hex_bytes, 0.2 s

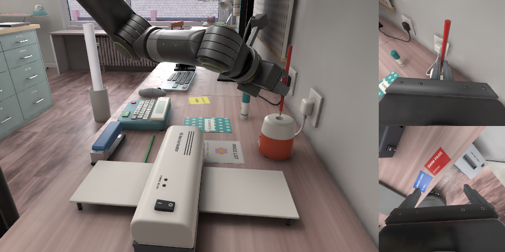R -355 244 -105, 0 100 0, -77 0 -63, 110. L 207 187 572, 74 50 45, 52 0 -85, 6. Camera 1094, 0 44 90, 100 0 0

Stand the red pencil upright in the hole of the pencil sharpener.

800800800800800800000800800800800800800FF5
